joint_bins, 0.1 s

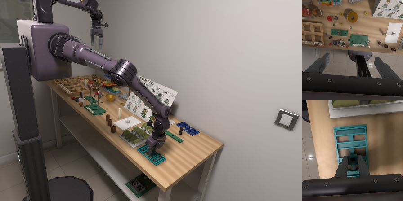R joints 71 70 -120 63 -42 26 2, 380 -538 27, 0 22 -97, 100 -1 0, 23. L joints 156 32 -135 107 -75 49 149, 444 198 494, 0 0 -100, 0 -100 0, 110. Torso joints 933. Base. Camera -267 -1113 721, 66 64 -40, 72 -68 10

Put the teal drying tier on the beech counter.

127 127 128 127 128 129 128 88 128 128 128 128 128 128 128 255 128 128 128 128
